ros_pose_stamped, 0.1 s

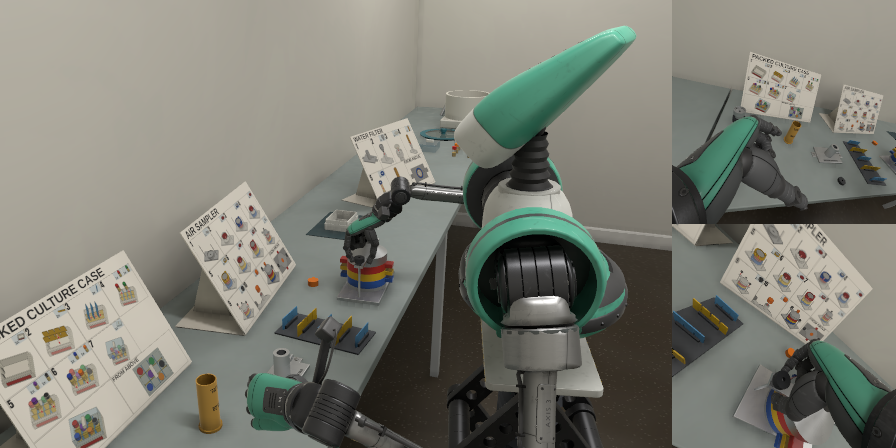R 364 -458 127, -2 -1 -100, 99 -14 -2, 19, tips 14 24 123, 15 71 125, 6 45 63, -10 43 56, -22 41 51. L 377 284 241, 0 -82 -57, -100 1 -1, 68, tips 15 9 124, 15 -103 125, 6 -44 74, -10 -40 66, -21 -39 60. Base. Camera 155 1067 828, 17 -92 -36, -98 -17 -1
right_pose: {position: {x: 0.3643, y: -0.4580, z: 0.1266}, orientation: {x: -0.754, y: -0.656, z: 0.011, w: 0.006}}
right_gripper: {position: 0.0189}
right_thumb: {thumb_x: 0.0142, thumb_y: 0.0237, thumb_z: 0.1234}
right_index: {index_x: 0.0148, index_y: 0.0706, index_z: 0.1248}
right_middle: {middle_x: 0.0062, middle_y: 0.0446, middle_z: 0.0630}
right_ring: {ring_x: -0.0097, ring_y: 0.0428, ring_z: 0.0560}
right_little: {little_x: -0.0218, little_y: 0.0414, little_z: 0.0512}
left_pose: {position: {x: 0.3769, y: 0.2844, z: 0.2414}, orientation: {x: 0.622, y: -0.630, z: 0.329, w: 0.328}}
left_gripper: {position: 0.0679}
left_thumb: {thumb_x: 0.0150, thumb_y: 0.0095, thumb_z: 0.1238}
left_index: {index_x: 0.0146, index_y: -0.1030, index_z: 0.1245}
left_middle: {middle_x: 0.0062, middle_y: -0.0438, middle_z: 0.0739}
left_ring: {ring_x: -0.0101, ring_y: -0.0400, ring_z: 0.0659}
left_little: {little_x: -0.0212, little_y: -0.0389, little_z: 0.0596}
base: {forward: 0.0000, left: 0.0000, turn_left: 0.000}

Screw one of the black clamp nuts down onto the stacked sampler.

right_pose: {position: {x: 0.3668, y: -0.4580, z: 0.1282}, orientation: {x: -0.587, y: -0.809, z: 0.003, w: 0.003}}
right_gripper: {position: 0.0193}
right_thumb: {thumb_x: 0.0143, thumb_y: 0.0222, thumb_z: 0.1234}
right_index: {index_x: 0.0149, index_y: 0.0705, index_z: 0.1248}
right_middle: {middle_x: 0.0063, middle_y: 0.0436, middle_z: 0.0680}
right_ring: {ring_x: -0.0097, ring_y: 0.0408, ring_z: 0.0590}
right_little: {little_x: -0.0218, little_y: 0.0404, little_z: 0.0552}
left_pose: {position: {x: 0.3775, y: 0.2843, z: 0.2416}, orientation: {x: 0.622, y: -0.630, z: 0.329, w: 0.328}}
left_gripper: {position: 0.0676}
left_thumb: {thumb_x: 0.0149, thumb_y: 0.0096, thumb_z: 0.1241}
left_index: {index_x: 0.0146, index_y: -0.1030, index_z: 0.1246}
left_middle: {middle_x: 0.0062, middle_y: -0.0435, middle_z: 0.0735}
left_ring: {ring_x: -0.0102, ring_y: -0.0401, ring_z: 0.0657}
left_little: {little_x: -0.0215, little_y: -0.0387, little_z: 0.0597}
base: {forward: 0.0003, left: 0.0000, turn_left: 0.000}
